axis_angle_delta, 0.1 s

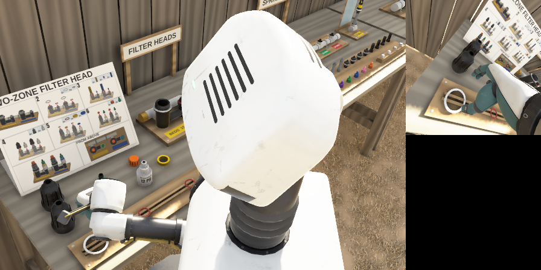R 354 -386 77, -1 -1 -100, 68 -73 0, 80, tips 15 -1 124, 24 94 125, 6 94 125, -10 40 66, -21 39 59. Base. Camera 41 274 987, 4 -76 -65, -99 -11 6

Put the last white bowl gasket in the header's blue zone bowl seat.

position: -1.0 2.4 -2.4; rotation: 0.03 -0.03 1.00 13.6; gripper: 8.0; thumb: 0.0 0.0 0.0; index: 0.0 0.0 0.0; middle: 0.0 0.0 0.0; ring: 0.0 0.0 -0.1; little: 0.0 0.0 -0.1
base: 0.0 0.0 0.0
